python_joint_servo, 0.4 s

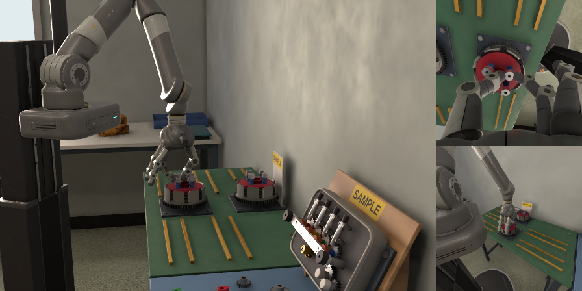R joints -74 43 -48 139 66 36 97, 356 165 124, 0 0 -100, -81 -58 0, 14, tips 0 -20 176, 30 95 176, 0 18 177, -30 95 177. Torso joints 930. Base. Camera 1012 -1365 594, -31 93 -22, 95 32 -1
arm.servo_j([-1.298, 0.748, -0.833, 2.433, 1.157, 0.637, 1.701])
arm.gripper.move(0.014)
arm.move_thumb(0.000, -0.020, 0.176)
arm.move_index(0.030, 0.095, 0.176)
arm.move_middle(0.000, 0.018, 0.177)
arm.move_ring(-0.030, 0.095, 0.177)
torso.move(0.930)
base.move(0.000, 0.000, 0.000)

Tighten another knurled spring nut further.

arm.servo_j([-1.424, 0.855, -0.966, 2.436, 1.210, 0.791, 2.449])
arm.gripper.move(0.000)
arm.move_thumb(0.000, -0.006, 0.170)
arm.move_middle(0.000, -0.001, 0.170)
arm.move_ring(-0.030, 0.096, 0.176)
